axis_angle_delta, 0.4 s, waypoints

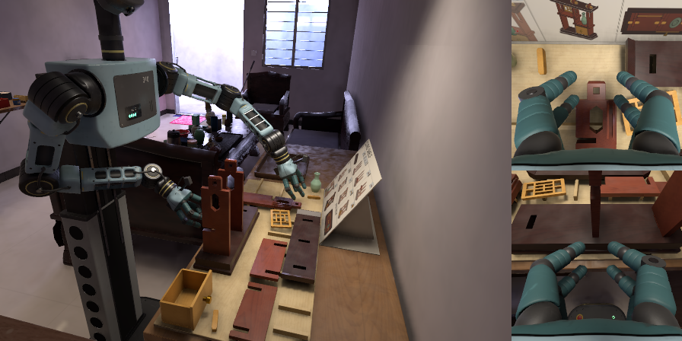R 311 2 72, 82 -2 -57, -1 -100 1, 28, tips 19 -22 131, 19 22 131, -19 22 131, -19 -22 131. L 601 259 92, 50 0 -87, 0 -100 0, 50, tips 19 33 131, 19 -33 131, -19 -33 131, -19 33 132. Base. Camera 684 -833 628, -21 90 -39, 97 24 3

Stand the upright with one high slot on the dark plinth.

right position: 0.0 0.0 0.0; gripper: 2.8; thumb: 0.0 0.0 0.0; index: 0.0 0.0 0.0; middle: 0.0 0.0 0.0; ring: 0.0 0.0 0.0
left position: 0.9 0.0 -3.1; gripper: 5.0; thumb: 0.0 0.0 0.0; index: 0.0 0.0 0.0; middle: 0.0 0.0 0.0; ring: 0.0 0.0 0.0
